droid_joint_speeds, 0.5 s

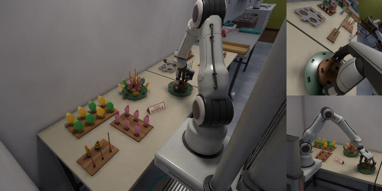R joints 47 29 111 -72 28 90, 431 -496 60, 1 2 -100, 5 -100 -2, 105, tips 22 4 177, 34 130 178, 9 130 178, -14 61 80, -31 60 72. Torso joints 551. Base. Camera -41 508 698, 53 -62 -57, -76 -65 -1

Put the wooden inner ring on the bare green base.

[-0.04, -0.06, 0.11, -0.08, 0.01, 0.12, 0.34, 0.000, 0.029, -0.003, -0.001, -0.019, 0.001, 0.000, -0.017, 0.000, 0.000, 0.000, 0.000, 0.000, 0.000, 0.000, 0.000, 0.000, 0.000, 0.000]
